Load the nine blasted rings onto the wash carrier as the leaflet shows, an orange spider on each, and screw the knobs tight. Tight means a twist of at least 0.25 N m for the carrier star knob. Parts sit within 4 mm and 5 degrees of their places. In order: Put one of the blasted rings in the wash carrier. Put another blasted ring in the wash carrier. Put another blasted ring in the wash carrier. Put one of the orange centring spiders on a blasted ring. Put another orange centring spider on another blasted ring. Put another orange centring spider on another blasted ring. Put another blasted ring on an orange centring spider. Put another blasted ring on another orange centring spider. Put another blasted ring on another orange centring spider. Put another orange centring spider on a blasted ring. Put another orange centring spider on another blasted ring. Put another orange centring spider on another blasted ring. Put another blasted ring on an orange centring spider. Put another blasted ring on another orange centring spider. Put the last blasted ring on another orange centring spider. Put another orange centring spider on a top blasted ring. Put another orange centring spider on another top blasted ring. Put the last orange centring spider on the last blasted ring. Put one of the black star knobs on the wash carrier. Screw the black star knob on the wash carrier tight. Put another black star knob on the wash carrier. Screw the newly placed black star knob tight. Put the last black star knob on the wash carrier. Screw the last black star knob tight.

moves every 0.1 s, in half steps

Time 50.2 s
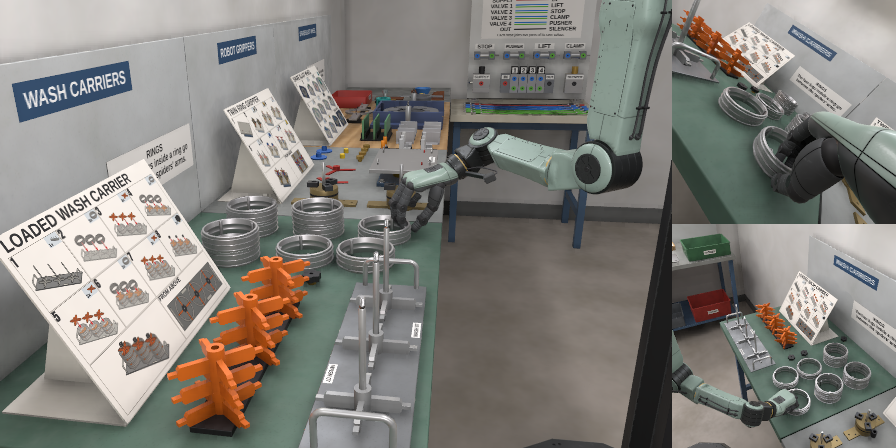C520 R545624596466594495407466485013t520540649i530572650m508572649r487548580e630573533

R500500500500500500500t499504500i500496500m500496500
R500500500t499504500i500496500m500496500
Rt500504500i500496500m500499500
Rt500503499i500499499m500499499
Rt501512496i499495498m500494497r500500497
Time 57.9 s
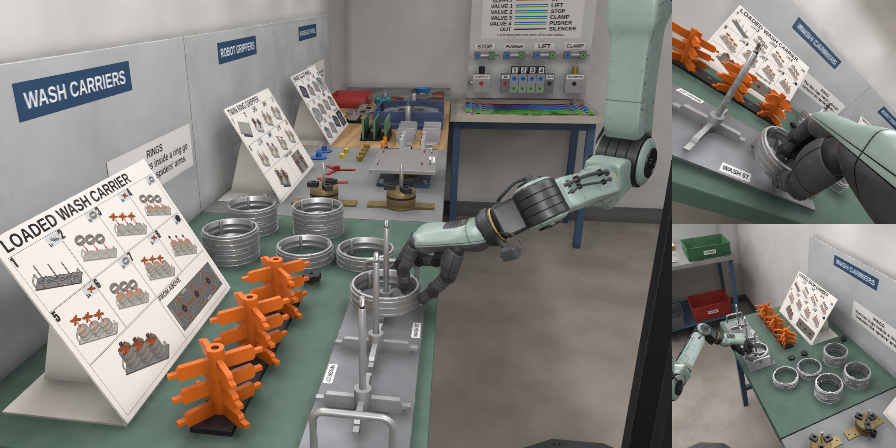C520 R536618494471595513413468537008t520543648i531571650m508570649r486551567e641572541

Rt500491500i500509500m500509500r500498506
Rt500490500i500507500m500507500
R500492500t500497500i500501500m500501500r500499506
R500480500t500498500i500501500m500501500r500499507
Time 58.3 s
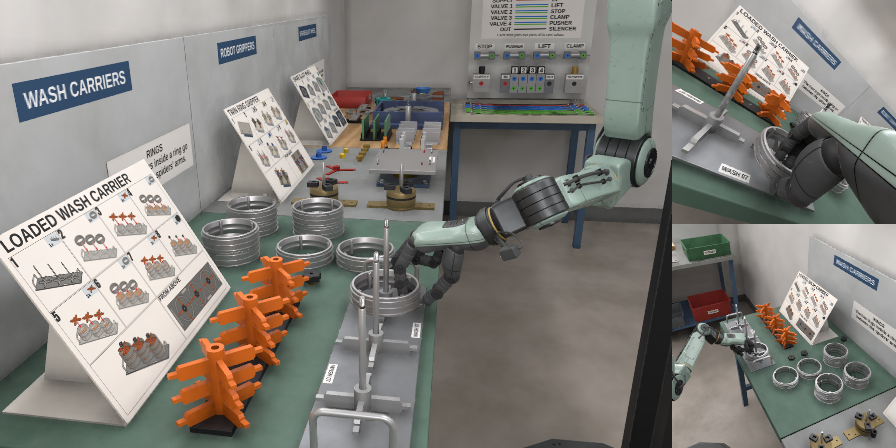C520 R536617494471595513413468537023t520535648i531577650m508577649r487549574e641572541

R500458500t500496500i500504500m500505500
R500432500r500499504
R500412500i500503500
R498402504500498500500r500500501
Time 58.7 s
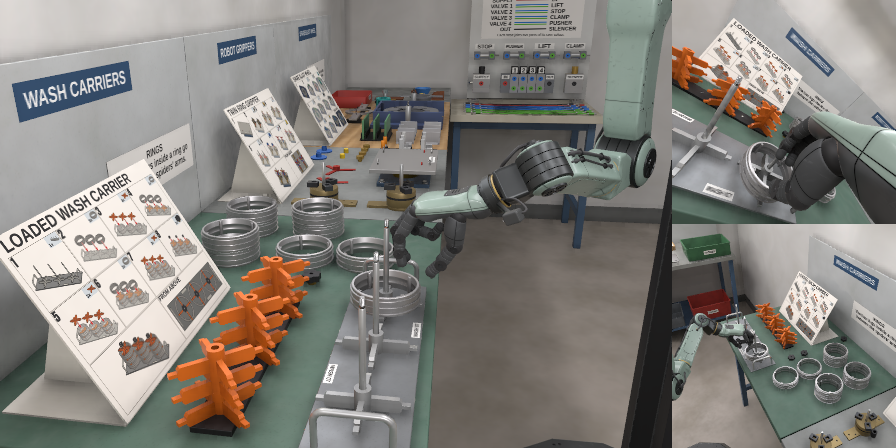C520 R536601494471595513413468537032t520530648i531582650m508582649r487548579e641572540

R494398509500494500500
R490398517500490500500
R485402526500486500500
R480410540500478500500
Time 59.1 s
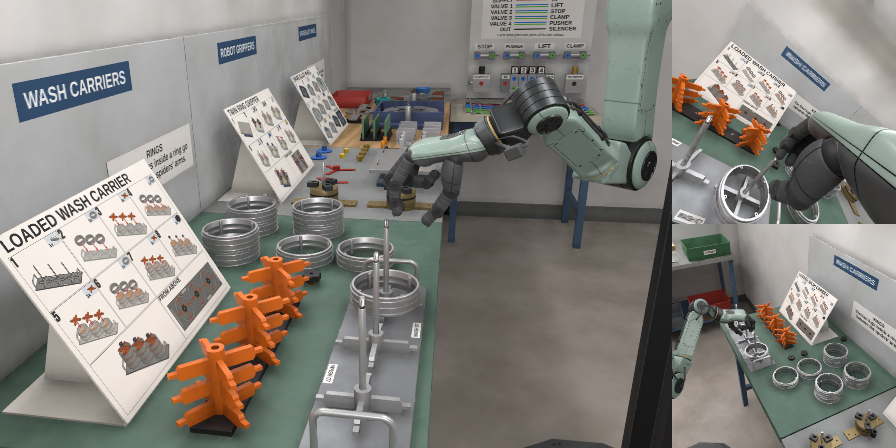C520 R533579499470595509409469528032t520530648i531582650m508582649r487548580e640572537

R478426547500474500500
R479448546501476502500
R480464543501476502500
R483474543501476502500
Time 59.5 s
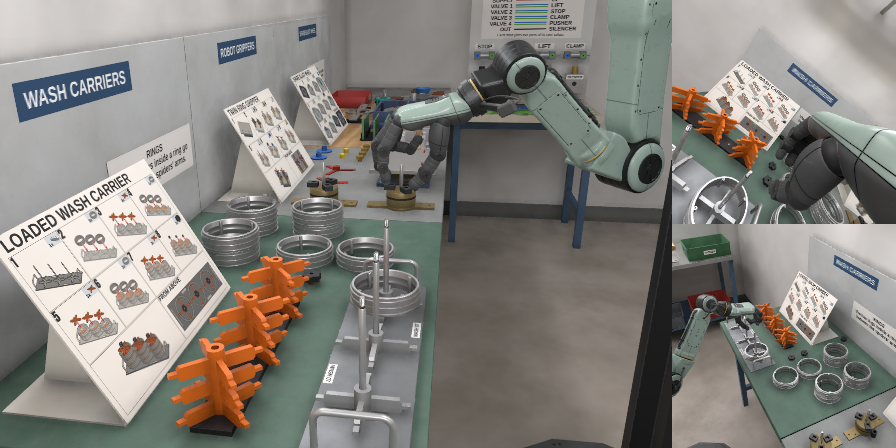C520 R529568509469595503405469510032t520530648i531582650m508582649r487548580e641572535

R483482543500476503500
R484488542498476501500
R485492544500476500500
R485498544501476502500
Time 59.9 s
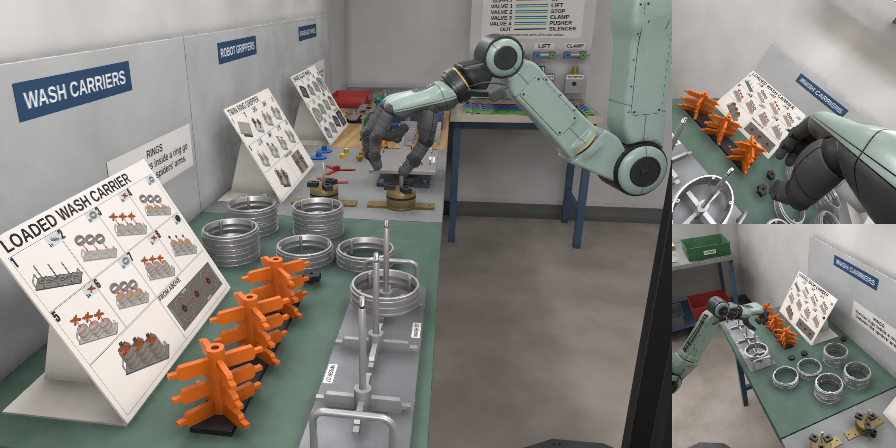C520 R525565518469595497405469492032t520530648i531582650m508582649r487548580e640572531

R487500542500476503500
R487504545498476501500
R486508548500474500500
R487512552500472500500
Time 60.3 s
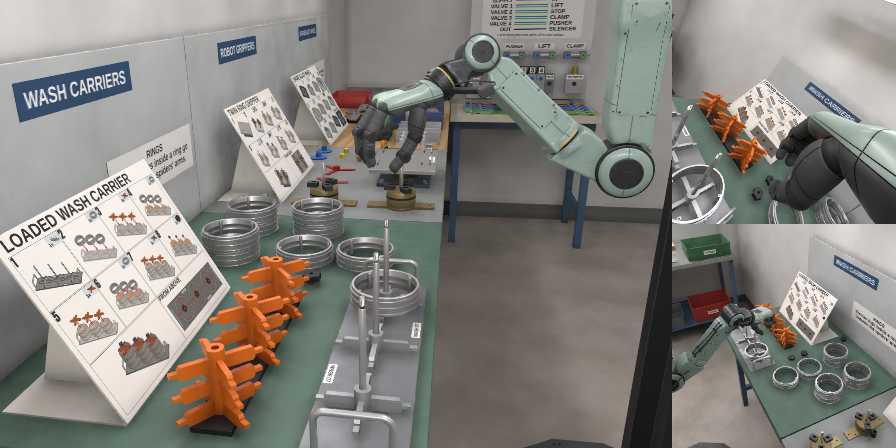C520 R523567528469595490409467473032t520530648i531582650m508582649r487548580e635573529

R488518557500468500500
R487524560500466500500
R489528561500464500500
R491532562500464500500
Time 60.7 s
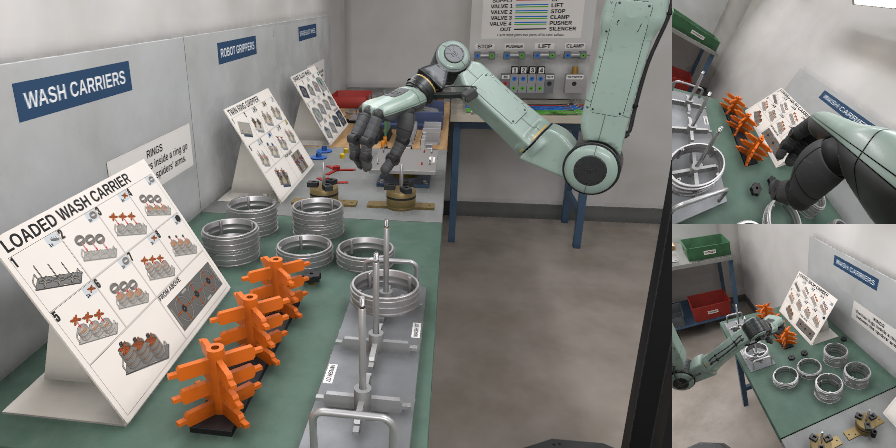C520 R520572541472594482420467450032t520530648i531582650m508582649r487548580e624572534

R494536562500466500500
R496540561500466500500
R496544561502466499500
R499550561502466499500
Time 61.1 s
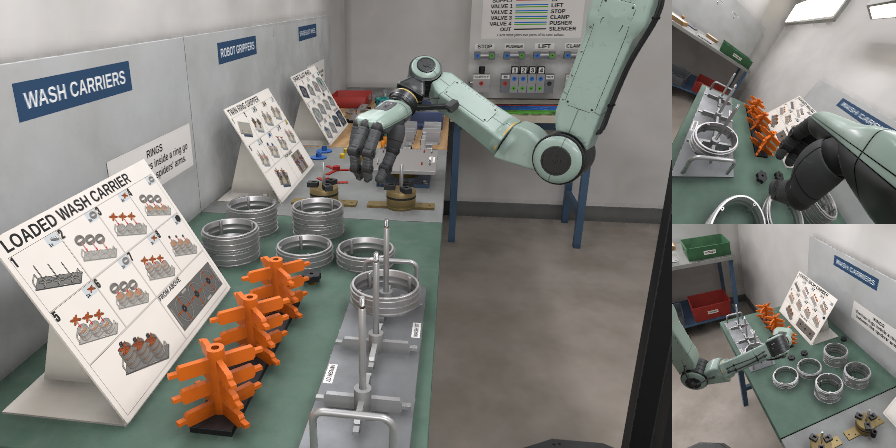C520 R520582554477594475437466431032t520530648i531582650m508582649r487548580e613570544

R500556560500466500500
R503564558500466500500
R505570554502468499500
R505574549502472499500
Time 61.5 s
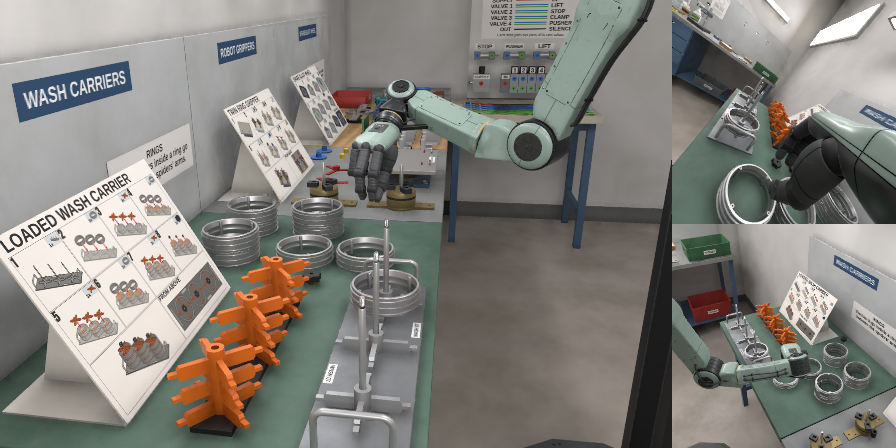C520 R521596567484594469456465417032t520530648i531582650m508582649r487548580e603566554

R505580539502478499500
R505580526502484499500
R502570513
R500552503
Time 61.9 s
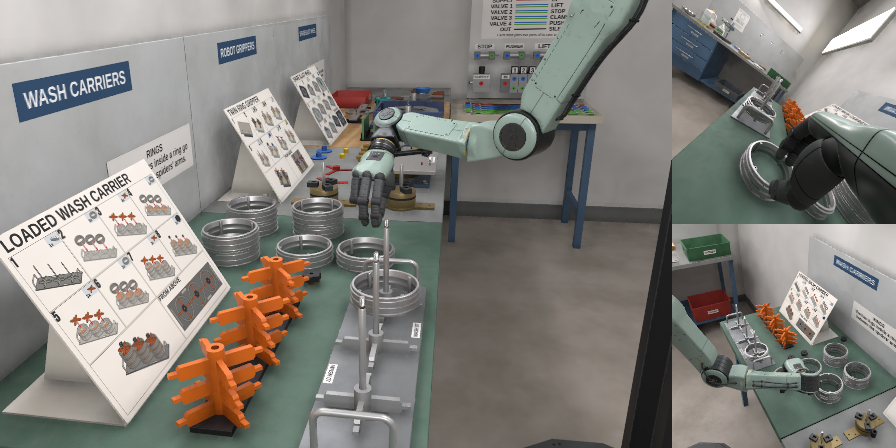C520 R522613571487594467465465413032t520530648i531582650m508582649r487548580e598562561

R502534499
R500520500503500500500
R500508500
hold
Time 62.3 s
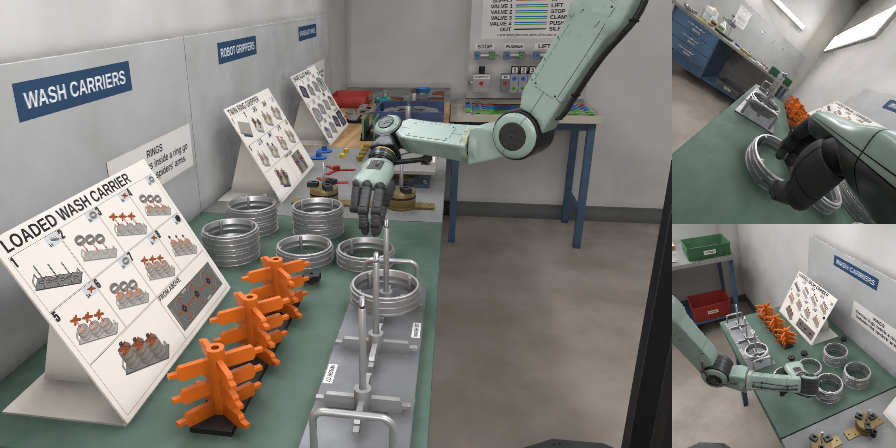C520 R522617571487594468465466413032t520530648i531582650m508582649r487548580e598562561

hold
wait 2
R502512499t500502500i500498500m500499500
R502524499t500504500i500495500m500496500
R502528499t500504500
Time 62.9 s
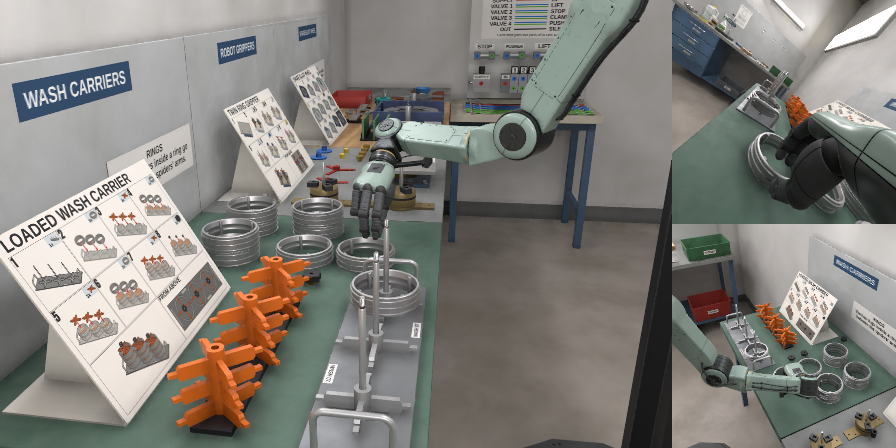C520 R522619571487594468465466413029t520532648i531580650m508581649r487548580e598562561

R500526500t500504500i500495500m500496500
R500522500t500503500i500495500m500496500
R500514500t500503500i500495500m500496500
Rt500503500i500495500m500496500
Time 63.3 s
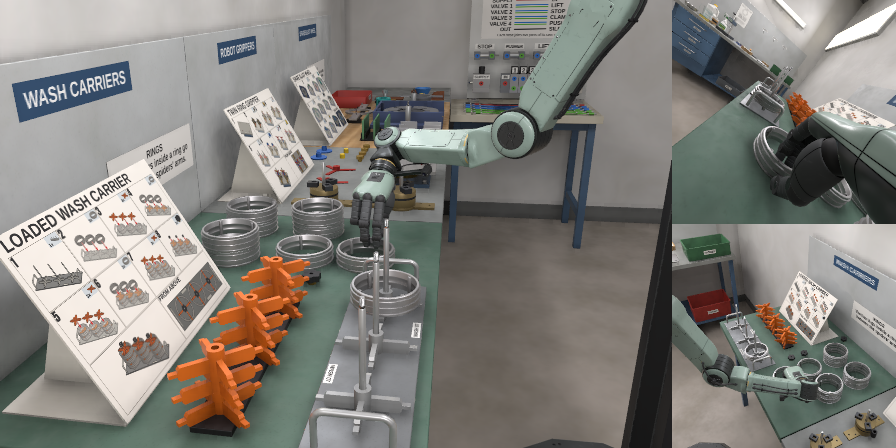C520 R522624571487594468465466413019t520536648i531573650m508575649r487548580e597562562

Rt500503500i500495500m500496500
Rt500503500i500495500m500496500
Rt499504500i500494500m500496500
Ri500500499m500496500
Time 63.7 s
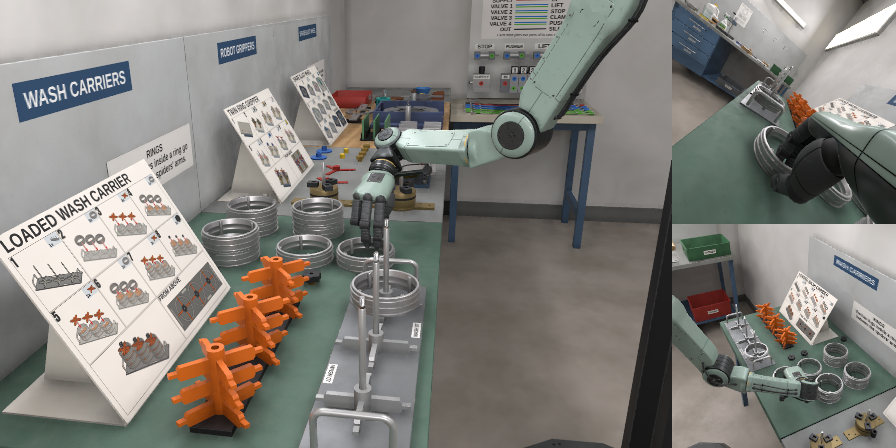C520 R522624571487594468465466413010t520540648i531568651m508571649r487548580e597562561

Rt500504500i499501499m500496500
R501502502t500499500m500496500
Rt500501500m499500500
R500500500t501509497i499495499m499496498r500500499
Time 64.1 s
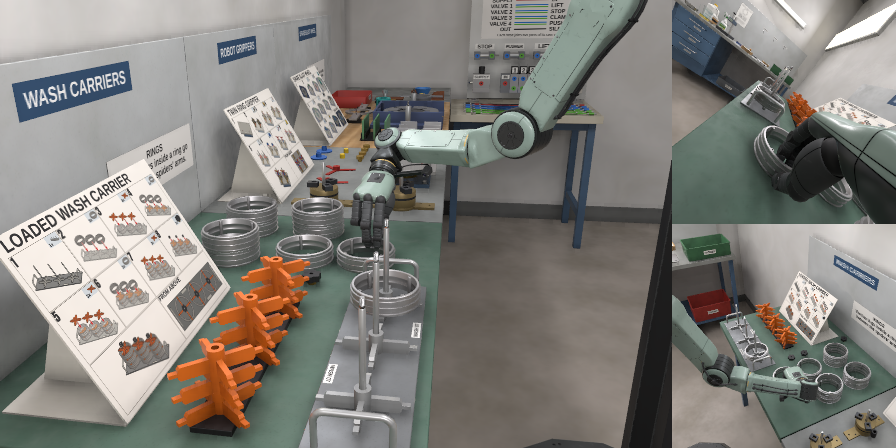C520 R522624571487594468465466413009t519541649i530570650m508568650r487548580e597562562

Rt502519494i499490497m499492496r500500496
Rt503525491i498488496m499489494
Rt503523491m499489494r500500496
Ri498488495m499488494r500500497
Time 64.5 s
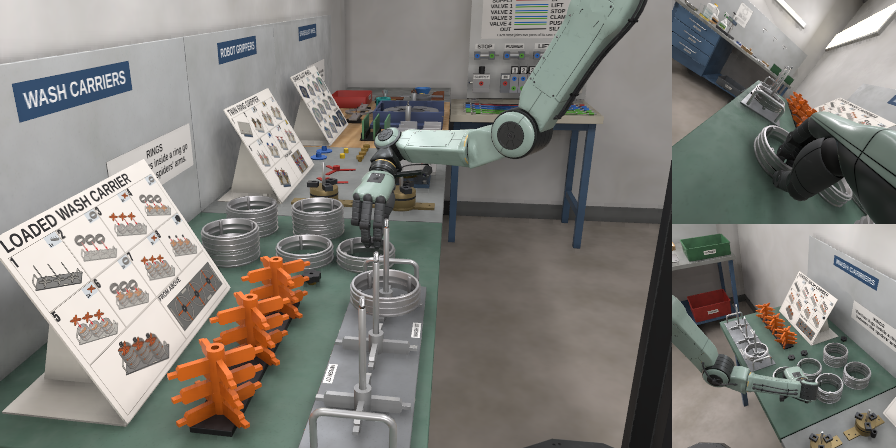C520 R522624571487594468465466413004t519544648i530568650m508568649r487548576e597562562

R500492500r500500497
R500484500r500501497
R500470500i498488496r500501497
R500456497
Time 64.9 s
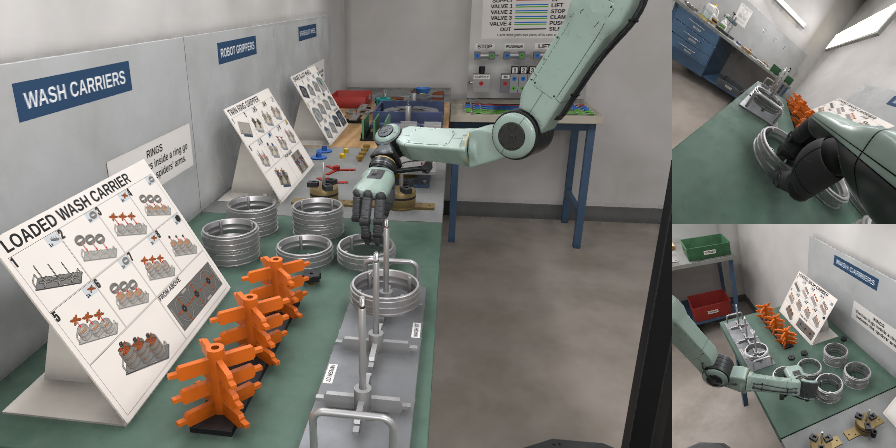C520 R522621571488594469465466413004t519544648i531568650m507568650r487549572e598562561

R501436494498502501500r500501497
R500420487498506501500
R504416475500510500500
R504416462499514498500t502522492i497487495r500501498
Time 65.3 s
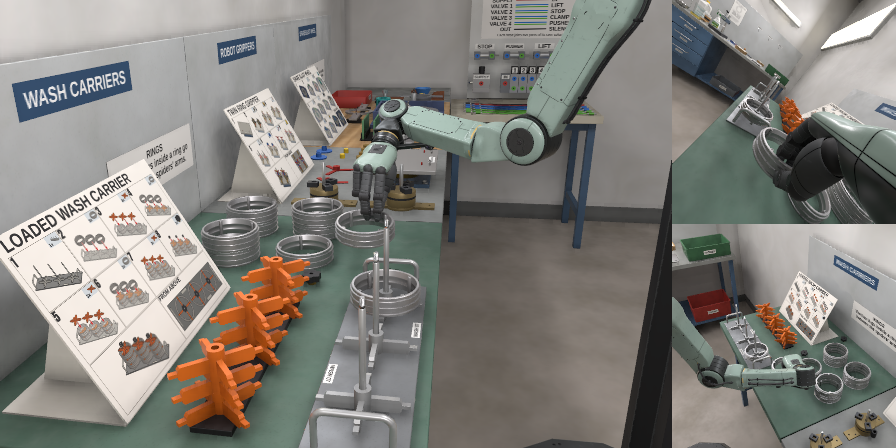C520 R522605569486594470461467414004t519544648i531568650m507568650r487550569e602565557

R504420449497520500500
R505428441497524502500
R507436430497528502500
R507442422497530500500
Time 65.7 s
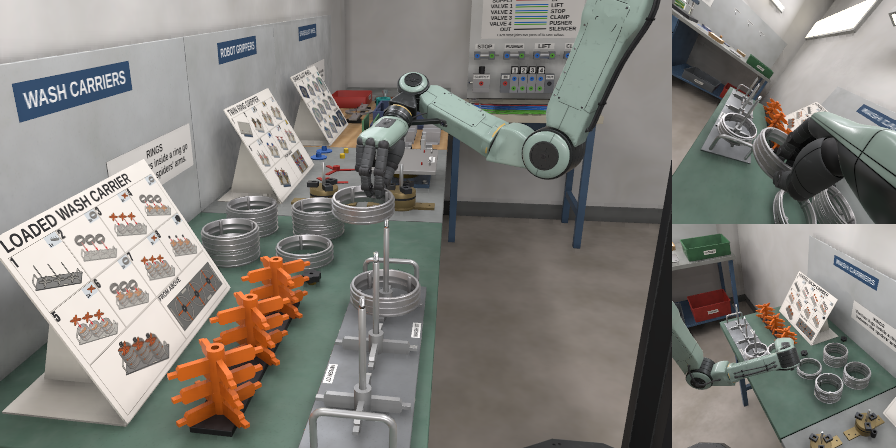C520 R523589556480594473446467423004t519544648i530568650m507568650r486551567e611570546

R509448418497532500500
R507454417497534502500
R508458414497534502500
R507464412498534501500
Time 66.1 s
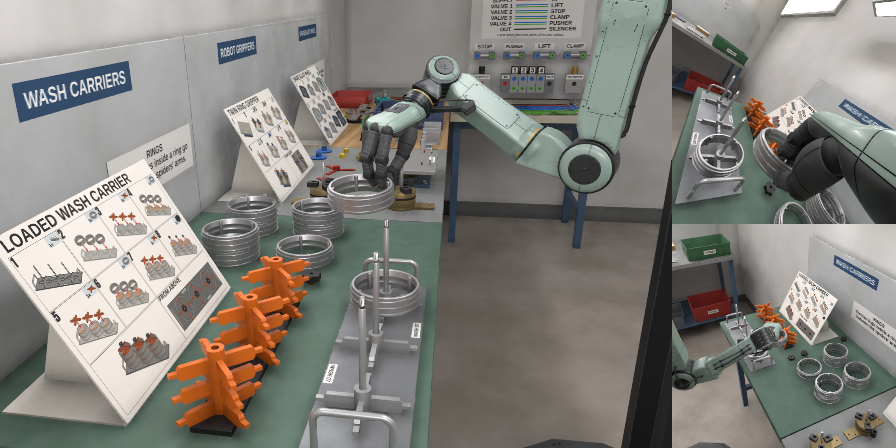C520 R524578537475594479428467439004t519544648i530568650m507568650r486551567e624573534

R507470417498534501500
R507476427498530504500
R505480434498528504500
R504484439498526501500
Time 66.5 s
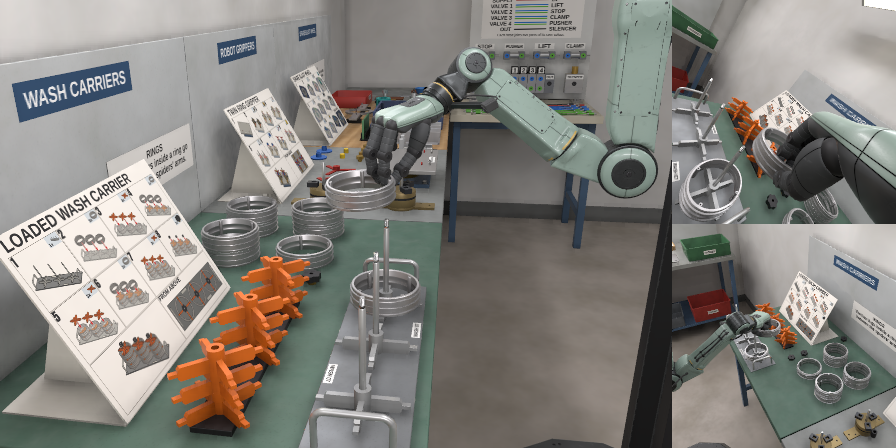C520 R525573520470594486415467459004t519544648i530568650m507568650r486551567e638573529

R505488444498522501500
R505490446500520503500
R505490446500520503500
R505490446500520503500
